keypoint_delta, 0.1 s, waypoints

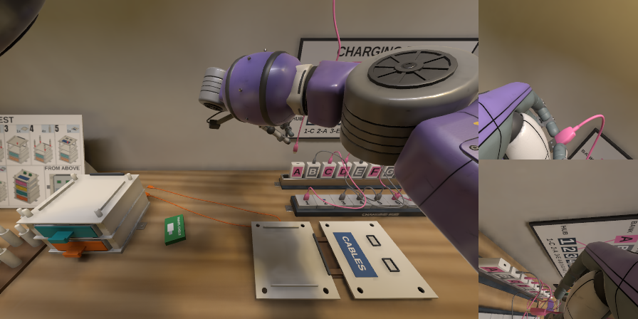R 132 198 424, 71 65 -28, 46 -13 88, 11, tips 15 29 124, 15 65 125, 7 44 74, -10 41 66. L 121 -90 357, 61 42 67, 74 0 -67, 4, tips 19 -33 106, 18 -59 107, 7 -45 63, -11 -43 56. Base. Head 0 33. Camera 440, 0 54 84, 100 0 0

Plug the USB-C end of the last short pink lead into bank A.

R515511496501501505496503497t500504500i500496500m500500499r500499499 L499500500497500502504500496t501492497i502509494m500500500r500500500 B500500500 E499500
